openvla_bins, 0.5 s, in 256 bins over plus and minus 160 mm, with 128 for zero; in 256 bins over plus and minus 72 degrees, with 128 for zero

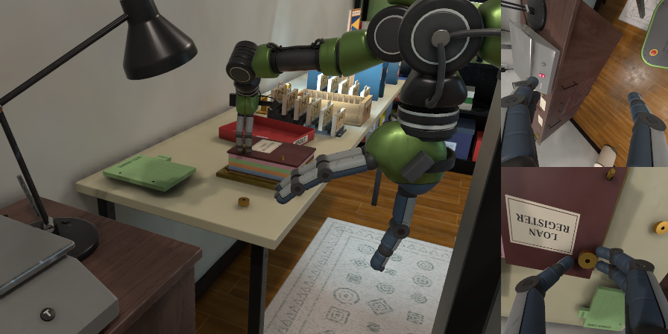R -12 -61 1155, -3 92 38, -13 37 -92, 32, tips 0 -25 145, 12 25 147, -12 24 146. L 100 68 515, -61 70 36, 79 59 18, 126, tips 0 75 145, 12 -74 147, -12 -74 147. Base. Camera 1286, 3 -92 -39

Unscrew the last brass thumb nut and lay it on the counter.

129 128 127 125 220 167 44 128 133 128 128 122 128 128 124 128 128 128 128 128 128 128 255 128 128 128 128 128 128 128 128 128 128 128 128
